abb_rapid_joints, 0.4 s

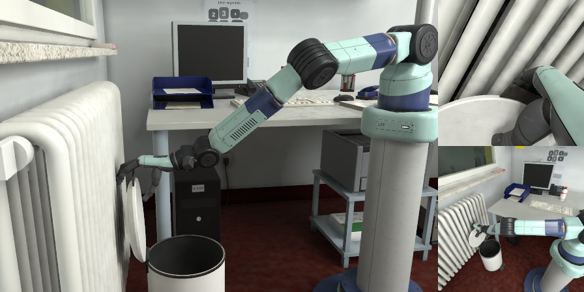R joints 26 98 -40 49 24 -27 32, 619 -581 576, 41 -41 -81, 44 -69 57, 73, tips 15 2 124, 21 89 125, 4 90 125, -13 92 122, -28 94 108. Camera 1298 220 960, -78 -57 -24, -59 81 0
MoveAbsJ [26.1,97.7,-40.2,49.2,24.3,-27.1,32.5], vmax, fine, tool0;
g_MoveTo 72.7;
Set_thumb [14.9,2.0,124.4];
Set_index [20.6,89.0,125.5];
Set_middle [3.9,90.3,125.1];
Set_ring [-12.7,92.0,121.7];
Set_little [-27.6,93.7,107.5];

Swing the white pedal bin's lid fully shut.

MoveAbsJ [23.1,92.6,-37.4,65.7,16.8,-37.0,37.9], vmax, fine, tool0;
g_MoveTo 78.0;
Set_thumb [15.1,1.4,124.4];
Set_index [21.8,95.2,125.0];
Set_middle [3.9,93.3,125.4];
Set_ring [-12.7,91.8,121.6];
Set_little [-27.5,93.7,107.5];
